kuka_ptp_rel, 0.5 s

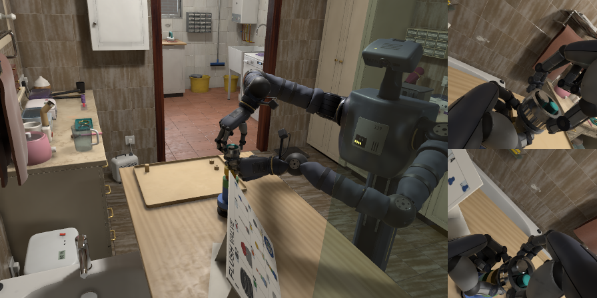R joints 111 46 -96 100 74 -78 60, 597 -209 256, 0 -2 -100, 100 -8 0, 50, tips 15 13 124, 24 78 125, 6 79 125, -10 41 57, -21 41 52. L joints 65 11 -68 87 37 -31 106, 593 -203 208, -5 -95 -31, -100 5 0, 14, tips 15 -29 123, 15 -72 125, 6 -45 63, -10 -43 56, -22 -41 51. Torso joints 671. Base. Camera 1275 635 727, -55 -73 -40, -81 59 4

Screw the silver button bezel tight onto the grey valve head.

R: PTP_REL {A1 4.57, A2 -18.93, A3 -10.86, A4 -16.54, A5 8.56, A6 -26.60, A7 52.38}
R: GRIP(35.9)
R: SET_thumb({thumb_x 1.1, thumb_y -2.2, thumb_z 0.9})
R: SET_ring({ring_x 0.4, ring_y 1.3, ring_z -1.4})
R: SET_little({little_x -0.6, little_y 1.7, little_z -1.4})
L: PTP_REL {A1 -0.14, A2 -0.03, A3 -0.02, A4 -0.02, A5 -0.16, A6 0.06, A7 0.01}
L: GRIP(0.6)
SET_torso({t1 1.2})
